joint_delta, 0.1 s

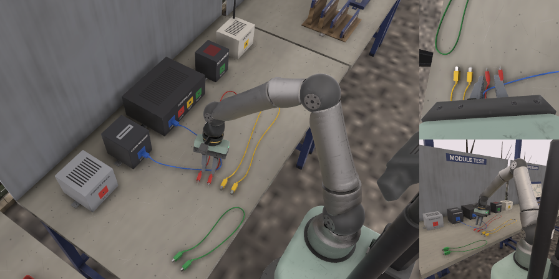R joints 28 27 28 111 6 51 -114, 491 26 67, -9 30 -95, 95 30 0, 23. Torso joints 448. Camera 73 654 1217, 34 -51 -79, -83 -56 1

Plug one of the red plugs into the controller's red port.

R502507501509493490485500
